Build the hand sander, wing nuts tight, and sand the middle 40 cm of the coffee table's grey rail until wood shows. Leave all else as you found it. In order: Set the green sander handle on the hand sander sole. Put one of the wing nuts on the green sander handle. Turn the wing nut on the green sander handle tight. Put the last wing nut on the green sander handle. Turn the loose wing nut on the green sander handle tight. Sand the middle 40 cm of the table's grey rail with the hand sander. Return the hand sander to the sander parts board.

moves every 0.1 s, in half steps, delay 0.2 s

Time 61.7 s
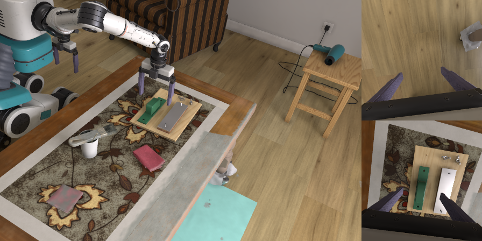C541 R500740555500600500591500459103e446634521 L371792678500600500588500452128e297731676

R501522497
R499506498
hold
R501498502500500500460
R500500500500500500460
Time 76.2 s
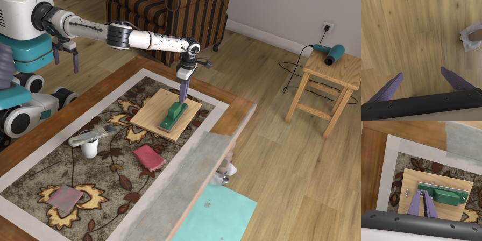C541 R532740564500600501484501401013e465654534 L371792678500600500588500452128e297731676

R500502500500384500500
R500500500499384498500
R500504500499384498500
R502506499499392498500
R500508500500434500500
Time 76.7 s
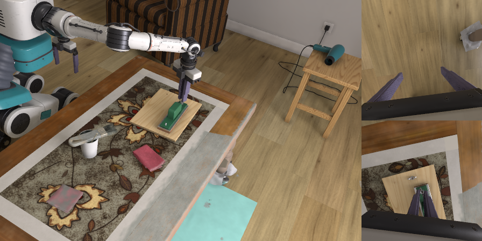C541 R531740564500600501582500442013e465656533 L371792678500600500588500452128e296731676

hold
R500500500500498500500
hold
R500500500500508500500
R500506500500550500500
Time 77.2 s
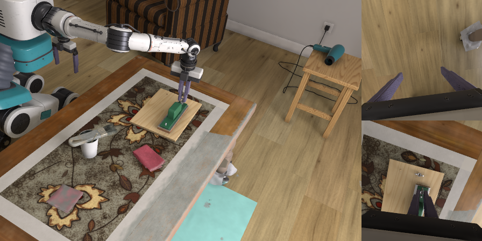C541 R531741564500600501595500468013e465657533 L371792678500600500588500452128e296731676

R500512500500594500500
R500510500500612500500
R500504500501614502500
R500500500501616502500e500492504
R500500500498616501500
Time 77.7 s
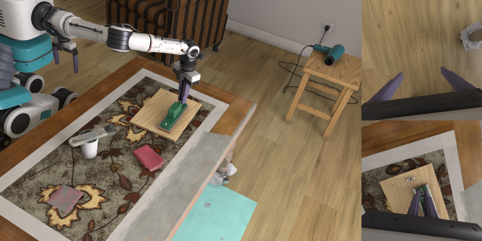C541 R532743564500600501542501409013e465656534 L371792678500600500588500452128e297731676

R500500500498616501500
R500500500501616502500
R500500500502616499500
R500500500500616500500
R500500500500616500500
